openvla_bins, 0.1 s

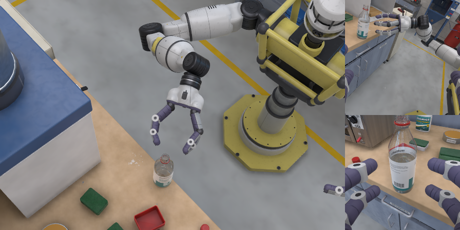R -2 114 1625, -29 94 -15, -96 -28 8, 94, tips 29 -60 235, 29 60 234, -29 60 234, -29 -60 235. L 588 151 1433, -86 -32 39, 40 -91 14, 202, tips 29 117 235, 29 -117 234, -29 -117 234, -29 117 234. Camera 1620, 7 -48 -87

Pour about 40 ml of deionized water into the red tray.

124 140 128 116 125 129 108 128 126 129 128 131 129 128 132 129 128 124 129 128 128 128 128 128 128 255 128 128 128 128 128 128 128 128 128 128 128 128
